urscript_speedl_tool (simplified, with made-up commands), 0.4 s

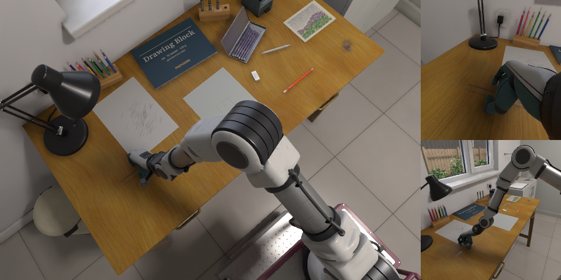R -318 970 189, -37 88 -30, -63 0 77, 17, tips 17 24 107, 17 70 108, 6 44 75, -10 40 66. Camera 981, -5 95 30, 100 5 0

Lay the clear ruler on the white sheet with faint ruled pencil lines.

speedl(in_tool([-0.017, 0.000, 0.031, 0.00, 0.00, 0.00]), a=5)
rq_move(209)
set_thumb([0.000, 0.000, 0.000])
set_index([0.000, 0.000, 0.000])
set_middle([0.000, 0.000, 0.000])
set_ring([0.000, 0.000, 0.000])
